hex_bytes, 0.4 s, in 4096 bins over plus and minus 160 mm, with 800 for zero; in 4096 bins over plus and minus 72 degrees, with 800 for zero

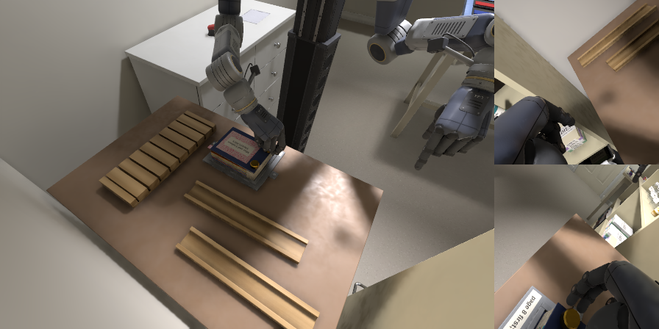R 65 501 453, 3 100 -2, 88 -4 -48, 28, tips 15 25 125, 24 68 125, 6 68 125, -10 41 65, -22 39 59. L 393 382 340, 0 100 0, 55 0 84, 63, tips 15 7 124, 15 -99 126, 6 -44 74, -10 -40 66, -21 -39 59. Base. Camera 571, 1 79 61, 100 -1 0

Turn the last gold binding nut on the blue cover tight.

8007FE8047FA83C315D3B7FD8498007F77B98018017B38018007F38078008008007FF7FB802800800800584800800800800800800800800800800800800800800800800800800
